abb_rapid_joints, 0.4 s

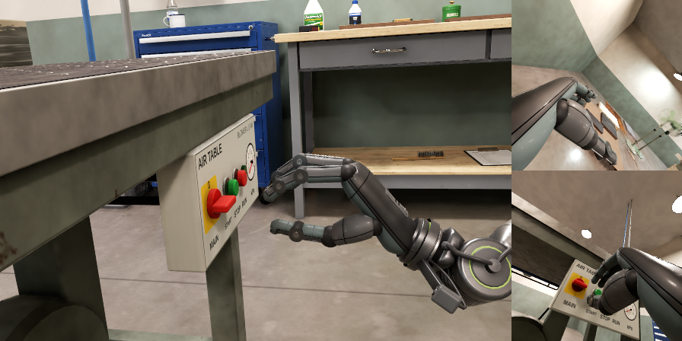R joints -4 37 72 -103 -58 145, 537 -768 662, 70 -70 -15, 3 -18 98, 25, tips 18 34 148, 25 77 149, 4 78 149, -15 76 145, -33 77 130. L joints -13 17 128 -45 -46 138, 538 452 760, 99 -8 -8, -9 -99 -8, 114, tips 18 13 147, 25 -124 148, 5 -124 149, -15 -125 145, -33 -123 122. Torso joints 531. Camera 855 -293 864, -50 -83 -25, -85 53 -6
T_ROB_R: MoveAbsJ [-3.5,36.8,71.8,-102.6,-57.8,144.8], vmax, fine, tool0;
T_ROB_R: g_MoveTo 25.0;
T_ROB_R: Set_thumb [17.5,34.5,148.3];
T_ROB_R: Set_index [24.6,76.8,149.1];
T_ROB_R: Set_middle [4.2,77.8,149.4];
T_ROB_R: Set_ring [-14.7,76.0,144.7];
T_ROB_R: Set_little [-33.1,77.3,130.0];
T_ROB_L: MoveAbsJ [-12.9,17.1,128.1,-44.6,-46.1,138.3], vmax, fine, tool0;
T_ROB_L: g_MoveTo 114.2;
T_ROB_L: Set_thumb [17.9,12.6,147.0];
T_ROB_L: Set_index [25.1,-124.1,148.4];
T_ROB_L: Set_middle [4.7,-124.5,149.1];
T_ROB_L: Set_ring [-14.9,-125.3,144.7];
T_ROB_L: Set_little [-33.4,-123.0,122.4];
Set_torso [531.3];

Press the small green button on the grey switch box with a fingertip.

T_ROB_R: MoveAbsJ [-12.7,43.7,83.7,-77.3,-45.0,126.3], vmax, fine, tool0;
T_ROB_R: g_MoveTo 25.8;
T_ROB_R: Set_thumb [17.6,34.5,148.4];
T_ROB_R: Set_index [24.6,77.1,149.3];
T_ROB_R: Set_middle [4.3,78.3,149.4];
T_ROB_R: Set_ring [-14.7,77.8,144.9];
T_ROB_R: Set_little [-33.1,80.5,130.0];
T_ROB_L: MoveAbsJ [-12.9,17.1,128.1,-44.6,-46.2,138.2], vmax, fine, tool0;
